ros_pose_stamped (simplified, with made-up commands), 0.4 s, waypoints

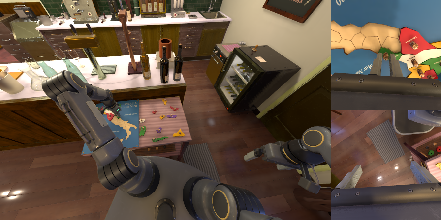R 236 -329 287, 0 0 -100, 0 100 0, 110. L 399 520 36, 0 0 -100, 24 97 0, 16. Base. Camera 42 21 765, 56 16 -81, 28 -96 0
right_pose: {position: {x: 0.2359, y: -0.3294, z: 0.2873}, orientation: {x: 0.000, y: -1.000, z: 0.001, w: 0.001}}
right_gripper: {position: 0.1100}
left_pose: {position: {x: 0.3994, y: 0.5199, z: 0.0357}, orientation: {x: 0.120, y: 0.993, z: 0.000, w: 0.002}}
left_gripper: {position: 0.0159}
base: {forward: 0.0000, left: 0.0000, turn_left: 0.000}

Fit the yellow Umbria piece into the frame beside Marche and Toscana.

left_pose: {position: {x: 0.3995, y: 0.5190, z: 0.0403}, orientation: {x: 0.120, y: 0.993, z: 0.000, w: 0.002}}
left_gripper: {position: 0.0251}
